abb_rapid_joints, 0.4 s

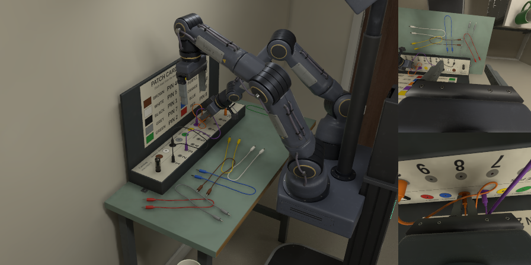R joints -34 57 -38 97 -18 -4 34, 634 -130 81, 66 -1 -75, 1 100 0, 11. L joints 15 17 34 63 -29 111 10, 435 282 433, -7 -1 -100, 1 100 -1, 100. Torso joints 517. Base. Camera -248 1397 1110, 43 -73 -53, -86 -51 0
T_ROB_R: MoveAbsJ [-34.3,57.2,-37.7,96.7,-18.4,-4.3,33.7], vmax, fine, tool0;
T_ROB_R: g_MoveTo 10.7;
T_ROB_L: MoveAbsJ [15.1,16.8,34.0,63.1,-28.7,110.9,10.2], vmax, fine, tool0;
T_ROB_L: g_MoveTo 100.3;
Set_torso [517.4];
Set_base [0.0,0.0,0.0];

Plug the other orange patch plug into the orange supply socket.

T_ROB_R: MoveAbsJ [-33.6,56.1,-36.5,96.4,-19.0,-2.3,33.3], vmax, fine, tool0;
T_ROB_R: g_MoveTo 0.3;
T_ROB_L: MoveAbsJ [15.2,16.5,34.1,63.3,-28.6,110.9,10.2], vmax, fine, tool0;
Set_base [0.1,0.0,0.0];
